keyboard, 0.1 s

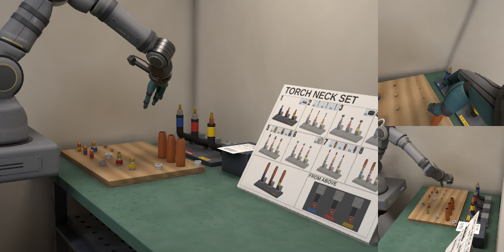R -114 208 1501, -39 89 23, 41 -5 91, 24, tips 13 14 104, 13 65 105, 5 36 62. Base. Camera 396, 0 18 98, 100 -1 0

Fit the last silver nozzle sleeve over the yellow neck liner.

> a16 f9 s12 k1 q3 l2
